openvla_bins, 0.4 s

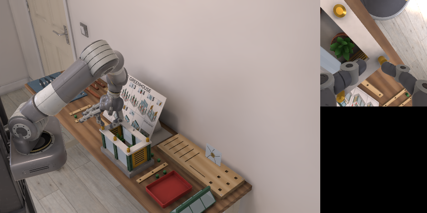R -260 85 1693, -24 80 55, -97 -21 -13, 24, tips 0 -25 176, 30 124 157, 0 23 175, -30 123 159. Camera 2026, -2 -82 -57

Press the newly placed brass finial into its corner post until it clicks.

127 117 121 128 128 128 42 128 128 128 128 128 128 128 128 129 128 128 128
